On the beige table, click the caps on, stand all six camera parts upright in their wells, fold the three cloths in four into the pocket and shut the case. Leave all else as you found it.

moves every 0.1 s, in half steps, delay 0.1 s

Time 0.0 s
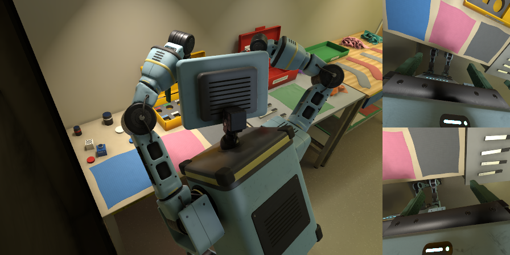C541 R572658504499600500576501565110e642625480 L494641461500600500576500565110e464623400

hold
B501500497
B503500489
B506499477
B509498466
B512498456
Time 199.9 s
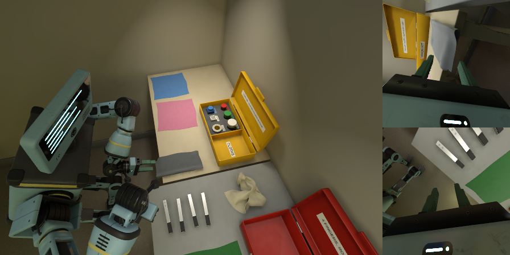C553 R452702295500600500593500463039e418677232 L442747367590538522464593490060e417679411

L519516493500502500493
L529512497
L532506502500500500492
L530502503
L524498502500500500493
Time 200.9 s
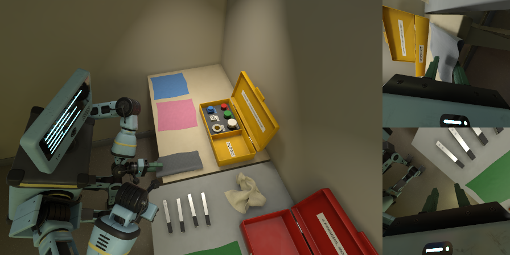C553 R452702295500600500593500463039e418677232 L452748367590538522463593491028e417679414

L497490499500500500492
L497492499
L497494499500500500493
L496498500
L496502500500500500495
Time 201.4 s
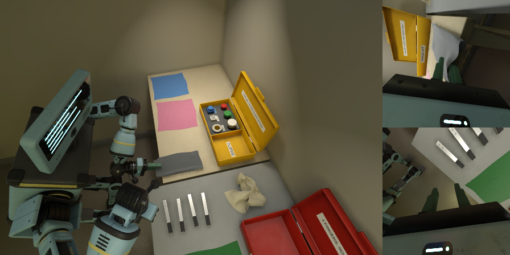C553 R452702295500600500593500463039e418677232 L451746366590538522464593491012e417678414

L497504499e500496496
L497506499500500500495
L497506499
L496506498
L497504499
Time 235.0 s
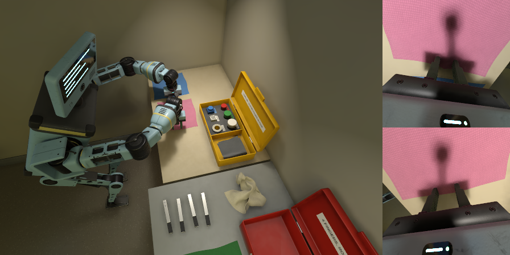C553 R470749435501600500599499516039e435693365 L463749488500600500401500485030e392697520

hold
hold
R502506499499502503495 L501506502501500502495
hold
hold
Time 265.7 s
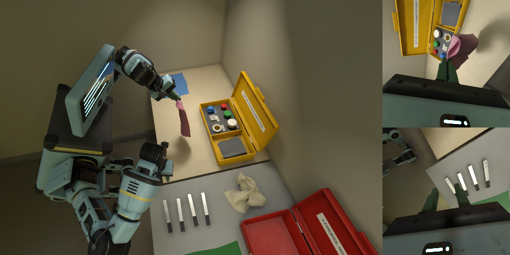C553 R467702328500600500600500498039e437678262 L484667408559579515423561481002e419648463

B523465499
B522466499
B520469500
B518472500
B516475500
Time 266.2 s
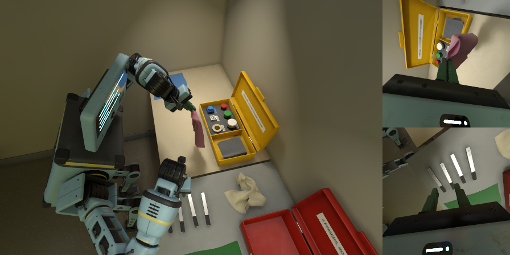C553 R483702312500600500600500498039e453678247 L500667393559579515423561481002e434648448

B514479500
B511483500
B508488500
B505492500
hold
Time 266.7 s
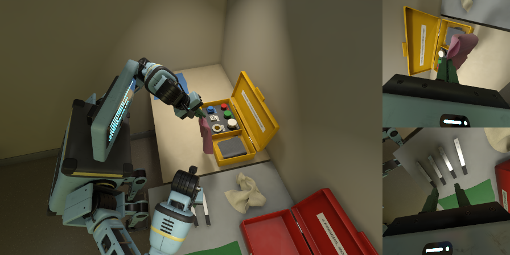C553 R492702304500600500600500498039e460678240 L509667385559579515423561481002e442648441

hold
hold
hold
hold
hold
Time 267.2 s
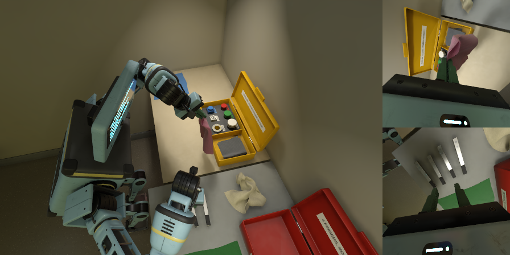C553 R492702304500600500600500498039e460678240 L509667385559579515423561481002e442648442

hold
hold
hold
hold
hold
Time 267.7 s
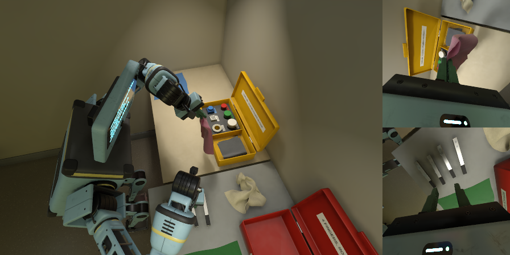C553 R492702304500600500600500498039e460678240 L509667385559579515423561481002e442648441

hold
hold
hold
hold
hold
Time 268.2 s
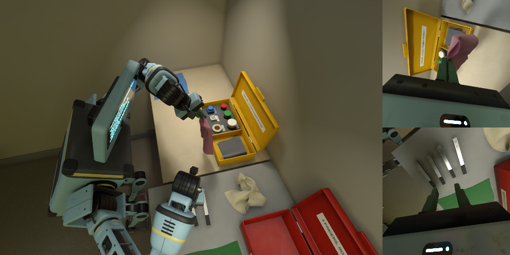C553 R492702304500600500600500498039e460678240 L509667385559579515423561481002e442648441

hold
L508500502
L516500504
L530502508
L542502512
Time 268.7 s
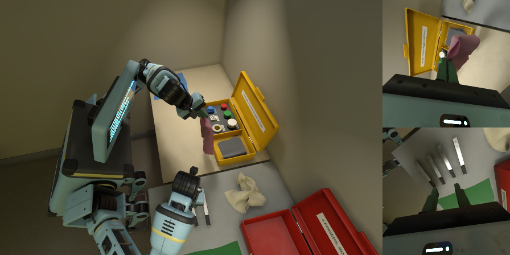C553 R492702304500600500600500498039e460678240 L512667386559579514423561481002e443649440

L549502513
L551502512
L543508510499498498500
L536516509
L522528506
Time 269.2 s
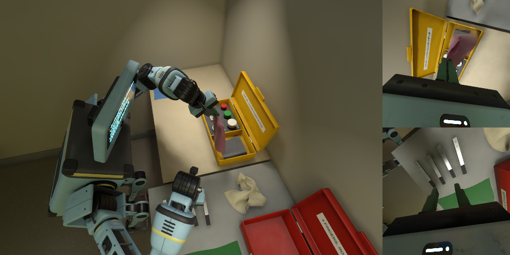C553 R492702304500600500600500498039e460678240 L525669389559579515423561480002e446653436

L511536503e506512510
L506542503e504510514
L505544501e507514512
L505544501
L505542501
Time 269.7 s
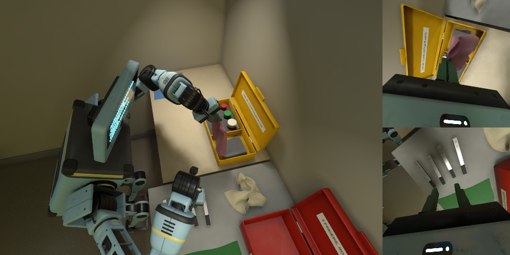C553 R492702304500600500600500498039e460678240 L527680389559579515423561480002e448657440

L508536502
L513528502
L515524503
L516520504
L519518505
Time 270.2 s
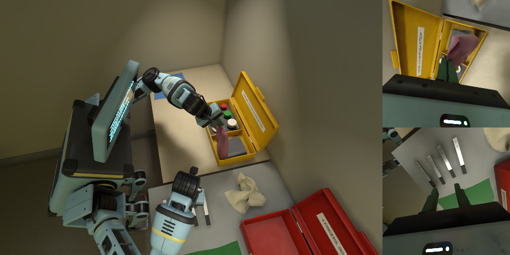C553 R492702304500600500600500498039e460678240 L530688390559579515423561480002e450662441

L519518505
L519518505
L519518505502500499500
L522520506
L522520506501500497500
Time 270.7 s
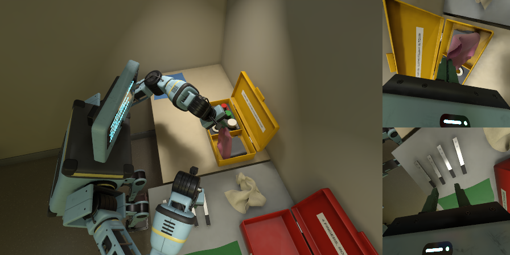C553 R492702304500600500600500498039e460678240 L536693392559579515424561480002e452665439

L522522506
L522522506501500497500
L521522504
L521522504501500497500
L522522506501500497500
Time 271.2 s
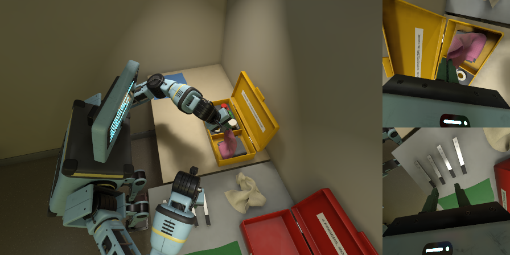C553 R492702304500600500600500498039e460678240 L542699393561577516425563480002e454669438

L522522506501500497500
L520522507501500497500
L522522506501500497500e501506495
L522520506501500497500e503510494
L521520504501500497500e504516495
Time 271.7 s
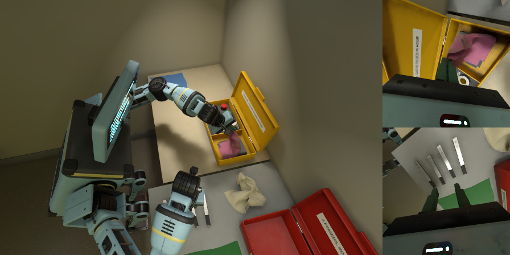C553 R492702304500600500600500498039e460678240 L548705395563576516427565481002e456673437

L521522504501500497500e505514493
L522522506501500497500
L522522506
L522520506501500497500
L520522507500500496500
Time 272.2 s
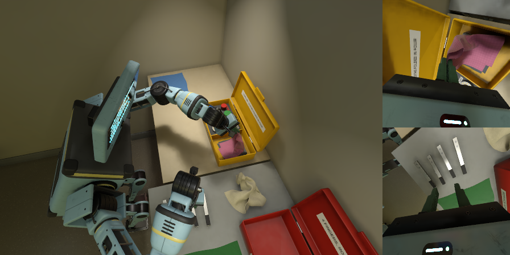C553 R492702304500600500600500498039e460678240 L554711396565574517428567481002e457677434

L520522507
L522522506501500497500
L523522503
L522522506501500497500
L522520506
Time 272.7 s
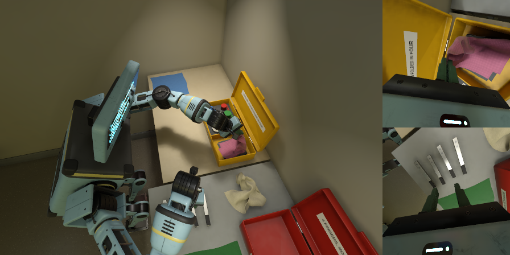C553 R492702304500600500600500498039e460678240 L560717398567573517430569482002e459682431

L520520507501500497500
L518518503501500497500
L514514504501500497500
L508510502
hold
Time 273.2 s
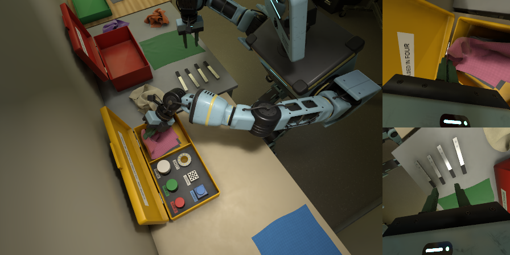C560 R494665454500600500402500478039e510640524 L446684345438571467563570534002e554648341

L498500501
hold
L500500500
hold
hold
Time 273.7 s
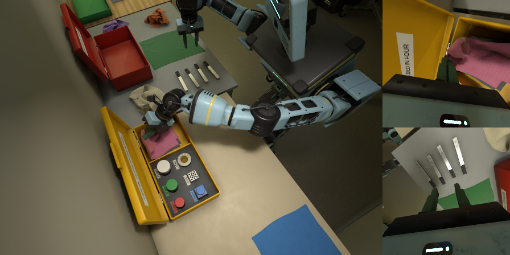C560 R494665454500600500402500478039e510640524 L446684345438571467563570534002e554648342

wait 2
L503500503
L508502506501500498500
L516504510501500496500
L523506514503500495500
L525506515504500493500
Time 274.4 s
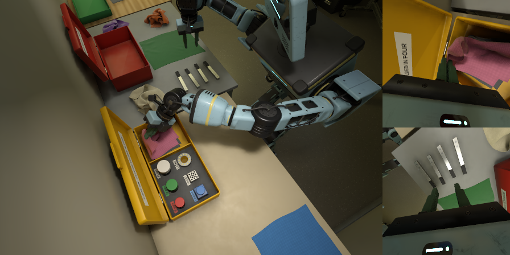C560 R494665454500600500402500478039e510640524 L448685347439573468564569534002e555648339

L526508517504500493500
L527510519504500493500e505490488
L526512517504500493500
L524516516505500490500
L523520514505500490500
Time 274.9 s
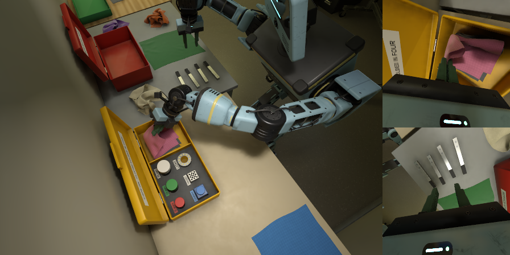C560 R494665454500600500402500478039e510640524 L455687351444578471568563537002e557646336

L522522516505500490500
L522522516505500490500
L522522516505500490500
L521522513505500490500
L518524511507500488500
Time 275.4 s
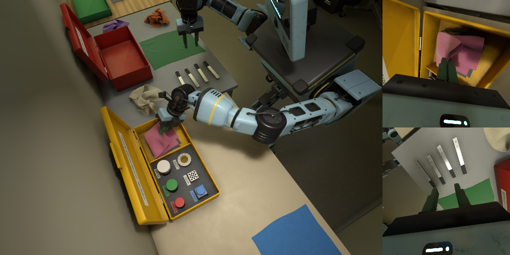C560 R494665454500600500402500478039e510640524 L461693355452584475574555540002e557648334

L514526512507500488500
L512526511507500488500
L511526509505500490500
L511524507505500490500
L511524507505500490500
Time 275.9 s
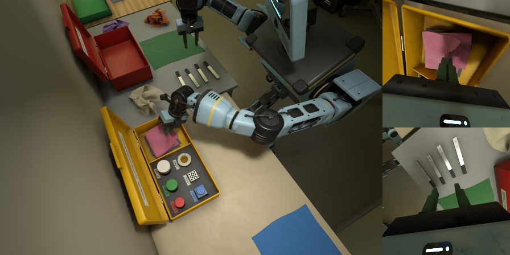C560 R494665454500600500402500478039e510640524 L465700358461590480579544542002e556652335

L508518506504500493500
L503512503503500495500
L501504502
L501500502501500498500
hold
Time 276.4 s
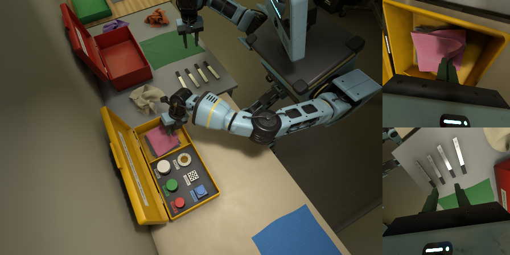C560 R494665454500600500402500478039e510640524 L466704359466592482581539544002e555653337

L500500500500500500500
hold
hold
L502500499
L504502501501500498500
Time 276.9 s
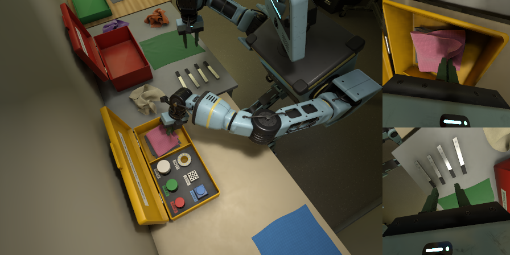C560 R494665454500600500402500478039e510640524 L467704359466592482581538544002e556653336

L505502503504500493500
L507504504505500490515e495494512
L508504506504500493506
L507502502504500493504
L505500503504500493500
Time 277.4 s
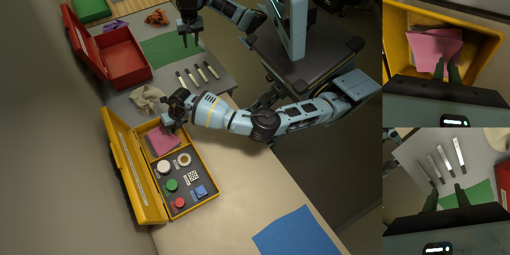C560 R494665454500600500402500478039e510640524 L468704360472595485584532545006e555653338

L502500501504500493507
L503500503504500493500
L505502503504500493500
L507502502504500493500
L507500504505500490500
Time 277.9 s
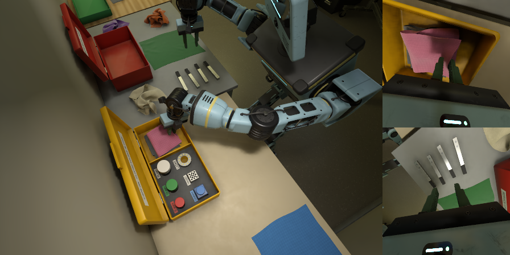C560 R494665454500600500402500478039e510640524 L470705361479597489586524546014e554653341

L508500506507500488500
L510500505507500488500
L512500505506500486500
L512498507506500486505
L511490507507500489500
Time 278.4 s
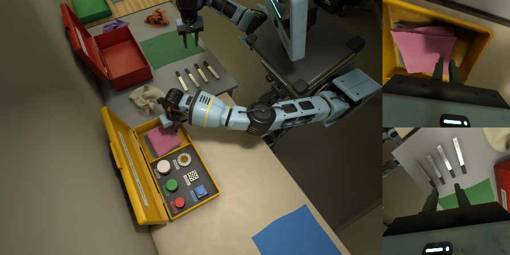C560 R494665454500600500402500478039e510640524 L472705362491599495588510547014e552654347

L509482503504500493500
L506472500
L504464501501500498504
L508456498499500502500
L511452495497500505505
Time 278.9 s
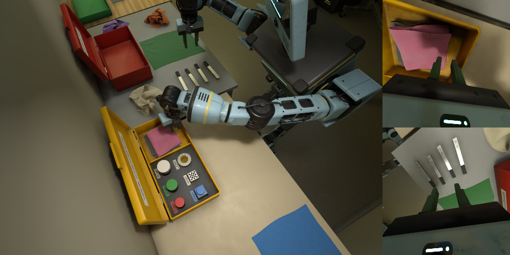C560 R494665454500600500402500478039e510640524 L474697363496600498588505547023e553650348

L516446491497500509500
Re500500500 L519444492495500512500e522462447
L520444490493500512500
L520448492493500511500
L515462493496500507500
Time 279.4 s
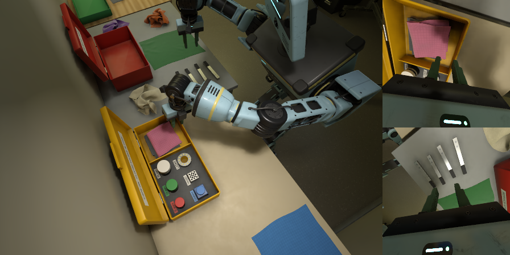C560 R494665454500600500402500478039e510640524 L479682361485599493587516546028e558641335

L509476495497500505505
L504488499
hold
L500500500500500500497
hold
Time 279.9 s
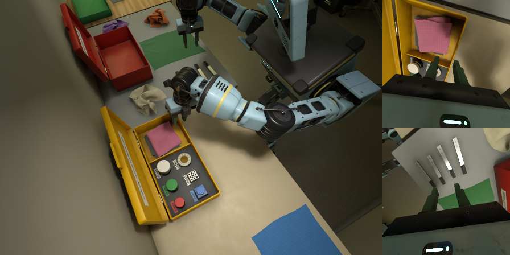C560 R494665454500600500402500478039e510640524 L481678360482598491587520546033e559639333

hold
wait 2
B499501500
B498504500
B495509500
B493513500
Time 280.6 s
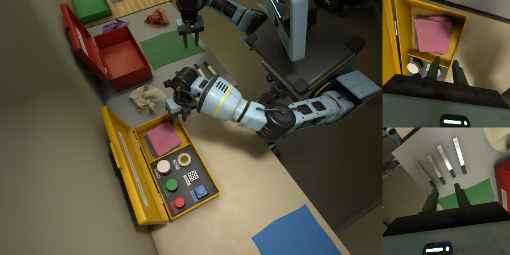C560 R495665453500600500402500478039e511640523 L482678359482598491587520546030e561639332

B490517500
B488521501
B486524501
B484527500
B483530500
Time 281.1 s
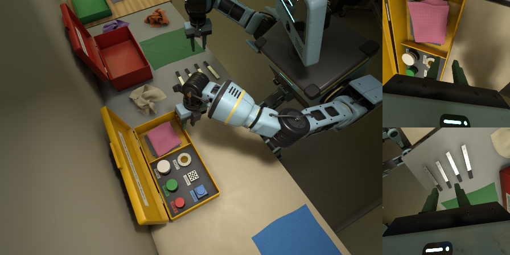C560 R506665446500600500402500478039e523640515 L492678352482598491586520546030e573639324

B481533501
B480535501
B480536501
B479537500
B478537500
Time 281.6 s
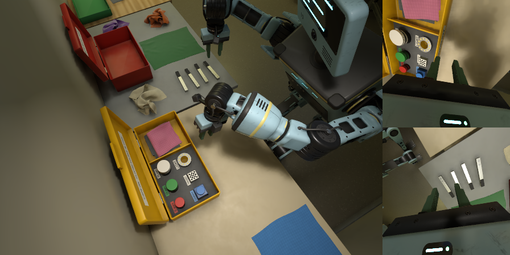C560 R524665434500600500402500478039e541640503 L511678340482598491586520546030e592639312

B479537501
B479537501
B479536501
B480534500
B482532500
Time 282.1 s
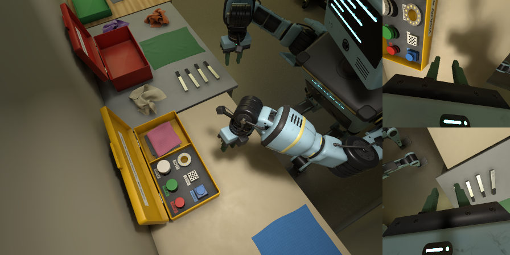C560 R544665421500600500403500478039e561640490 L531678327482598491586520547030e612639299

B484529500
B485526501
B486523501
B488520500
B491516500
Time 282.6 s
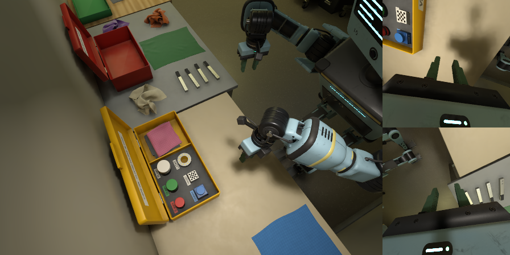C560 R558665412500600500403500477039e574640481 L545678317482598491586520547030e625639291

B494512500
B496507500
hold
hold
hold
